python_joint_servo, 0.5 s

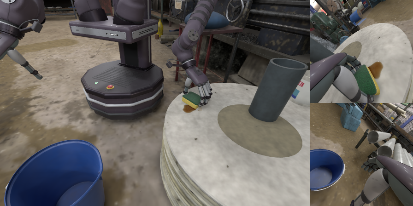R joints -37 62 -14 98 -98 22 120, 657 112 502, 0 0 -100, 100 0 0, 114, tips 15 -24 137, 21 109 141, 4 109 141, -13 110 136, -28 111 118. L joints -57 -65 -117 123 24 -51 -79, 225 592 335, 2 5 -100, -43 -90 -6, 75, tips 15 3 140, 21 -86 141, 4 -86 140, -13 -83 136, -28 -83 120. Torso joints 209. Camera 841 719 747, -72 -39 -58, -47 88 0
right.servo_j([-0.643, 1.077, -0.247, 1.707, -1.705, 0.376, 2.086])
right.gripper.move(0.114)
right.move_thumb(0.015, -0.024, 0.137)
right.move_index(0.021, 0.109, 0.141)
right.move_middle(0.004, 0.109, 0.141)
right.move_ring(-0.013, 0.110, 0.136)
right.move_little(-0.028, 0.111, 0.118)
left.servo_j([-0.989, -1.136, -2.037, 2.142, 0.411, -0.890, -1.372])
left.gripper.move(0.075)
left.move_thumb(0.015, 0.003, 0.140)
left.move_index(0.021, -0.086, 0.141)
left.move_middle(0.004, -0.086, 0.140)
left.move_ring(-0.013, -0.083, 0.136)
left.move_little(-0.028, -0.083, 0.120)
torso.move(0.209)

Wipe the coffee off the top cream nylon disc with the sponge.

right.servo_j([-0.644, 1.076, -0.247, 1.707, -1.706, 0.376, 2.087])
left.servo_j([-1.137, -1.119, -2.053, 1.934, 0.550, -0.805, -1.444])
left.gripper.move(0.059)
left.move_thumb(0.015, 0.000, 0.140)
left.move_index(0.021, -0.084, 0.141)
left.move_middle(0.004, -0.084, 0.140)
left.move_ring(-0.013, -0.081, 0.136)
